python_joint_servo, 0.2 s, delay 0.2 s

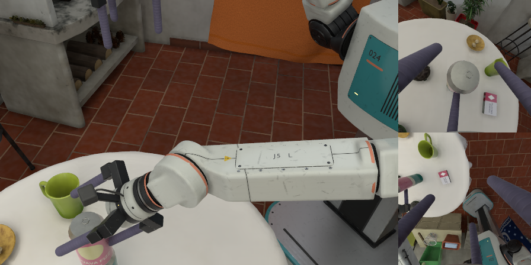R joints 153 7 -3 61 32 -112 31, 658 -330 1188, 0 0 -100, 0 -100 0, 116. L joints 112 9 57 59 -60 -32 56, 896 -61 982, 65 -42 -63, -18 -89 41, 116. Torso joints 620. Camera 927 354 1577, -40 -60 -69, -84 55 1
right.servo_j([2.677, 0.118, -0.052, 1.070, 0.554, -1.948, 0.532])
right.gripper.move(0.116)
left.servo_j([1.959, 0.152, 0.988, 1.033, -1.044, -0.560, 0.976])
left.gripper.move(0.116)
torso.move(0.620)

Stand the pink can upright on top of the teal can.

right.servo_j([2.676, 0.117, -0.053, 1.071, 0.552, -1.945, 0.531])
left.servo_j([2.196, 0.308, 0.900, 1.369, -1.077, -0.535, 1.113])
